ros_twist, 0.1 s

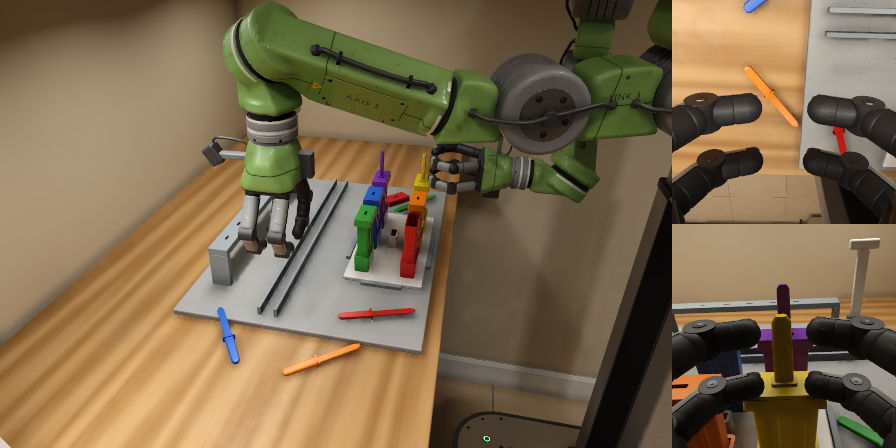R 349 -80 154, 100 0 0, 0 -100 -2, 24, tips 18 -20 130, 18 20 131, -18 20 131, -18 -20 131. L 513 298 180, 0 0 -100, -1 -100 0, 24, tips 18 20 131, 18 -20 130, -18 -20 130, -18 20 131. Base. Camera 297 865 549, 21 -85 -49, -97 -24 0

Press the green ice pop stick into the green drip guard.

right_twist: {linear: {x: -0.045, y: -0.129, z: -0.019}, angular: {x: 1.14, y: 0.00, z: 0.02}}
right_gripper: {position: 0.024}
right_thumb: {thumb_x: 0.000, thumb_y: 0.000, thumb_z: 0.000}
right_index: {index_x: 0.000, index_y: 0.000, index_z: 0.000}
right_middle: {middle_x: 0.000, middle_y: 0.000, middle_z: 0.000}
right_ring: {ring_x: 0.000, ring_y: 0.000, ring_z: 0.000}
left_twist: {linear: {x: 0.000, y: 0.000, z: 0.000}, angular: {x: 0.00, y: 0.00, z: 0.00}}
left_gripper: {position: 0.024}
left_thumb: {thumb_x: 0.000, thumb_y: 0.000, thumb_z: 0.000}
left_index: {index_x: 0.000, index_y: 0.000, index_z: 0.000}
left_middle: {middle_x: 0.000, middle_y: 0.000, middle_z: 0.000}
left_ring: {ring_x: 0.000, ring_y: 0.000, ring_z: 0.000}
cmd_vel: {linear: {x: 0.000, y: 0.000}, angular: {z: 0.00}}
